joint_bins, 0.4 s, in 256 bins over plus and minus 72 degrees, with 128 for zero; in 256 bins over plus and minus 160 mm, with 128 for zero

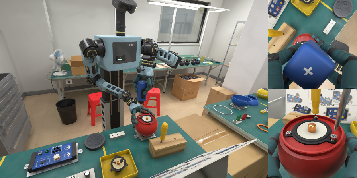R joints -30 -7 -29 106 -85 -28 162, 432 -56 99, 95 -1 -31, -2 -100 0, 112, tips 19 -65 130, 19 66 130, -19 70 128, -19 -70 128. L joints 74 9 -69 99 70 -95 105, 422 -83 304, 13 -24 -96, -93 -37 -3, 30, tips 20 21 129, 19 -24 131, -19 -15 129, -19 12 127. Torso joints 915. Base. Camera 897 -499 614, -72 54 -43, 58 81 4

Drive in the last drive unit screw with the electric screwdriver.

128 128 128 128 128 128 128 229 128 128 128 128 128 128 128 128 128 128 128 128 126 129 126 128 126 130 128 34 128 128 128 128 128 128 128 128 128 128 128 128 128 128 128 128
